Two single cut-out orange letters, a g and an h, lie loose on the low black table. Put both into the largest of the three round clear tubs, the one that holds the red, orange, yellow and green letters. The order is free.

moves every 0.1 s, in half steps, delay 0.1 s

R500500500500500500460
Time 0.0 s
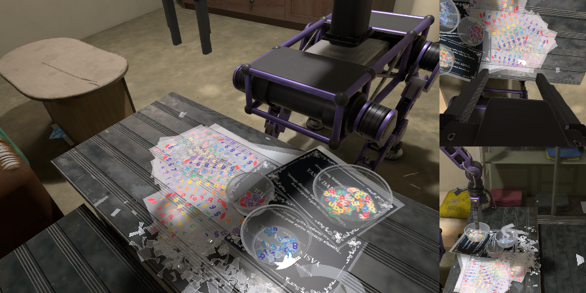C540 R480563406500600501428500570080e520435451

R502510489497494501460
R506524473496486502460
R512540455493478503460
R517554439491472503500
R516560434489466505500
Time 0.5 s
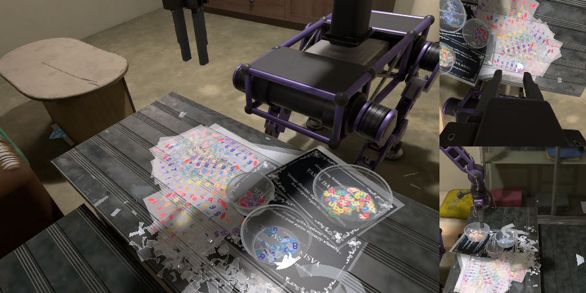C540 R481569398499600497420501560029e519439448

R519562430488466504500
R519562430488466504500
R519562430488466504500
R518562432487466505500
R515564435487466505500
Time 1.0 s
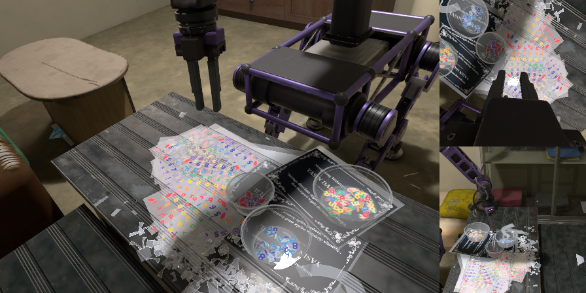C540 R487586380499599486405503531025e515455441

R516566441489466505500
R515568443489466505500
R515570447488466504500
R513572449488468504500
R512570455491476503500
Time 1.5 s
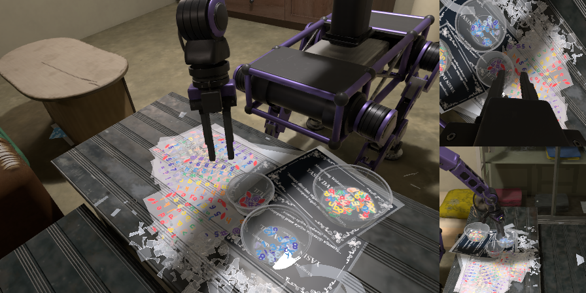C540 R491605364502597476400502499025e513477436

R511570459493488503500
R507562468497496501500
R505548479
R502528487499500502500
hold
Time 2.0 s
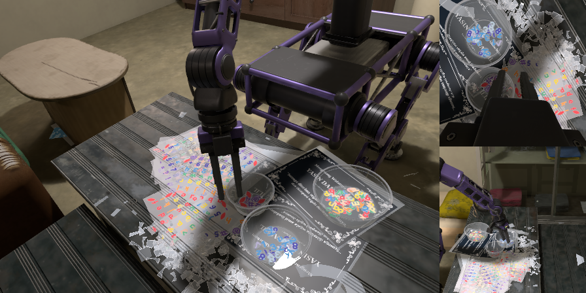C540 R493621355503596473401501490025e516499432

hold
R500504500
R501526491
R502550482
R501558481
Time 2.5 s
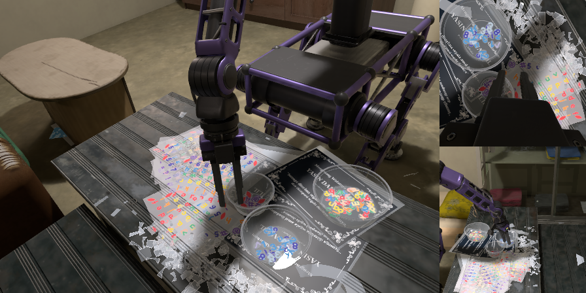C540 R493625353503596473401500490025e518503431

R499550487
R502530497
R503510507
R503500514
R505500518
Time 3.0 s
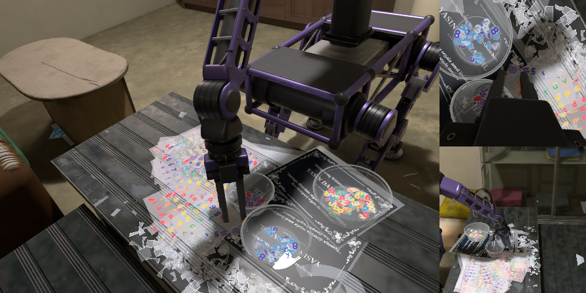C540 R494634352503596472401500490025e526518430

R506500519
R505498518
R506500519
R505500518
R503502507
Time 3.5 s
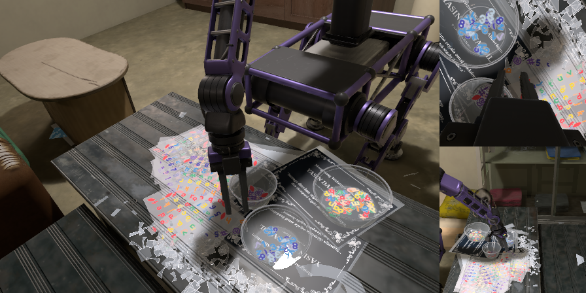C540 R496634357503596472401500490025e520511432

R500506493
R509520484
R515532481
R513524487
hold
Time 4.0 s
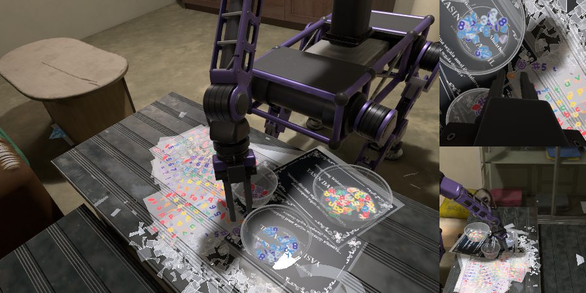C540 R498639355503596473401500490025e524517431

R500500500
hold
hold
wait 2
R502504501
R502508501
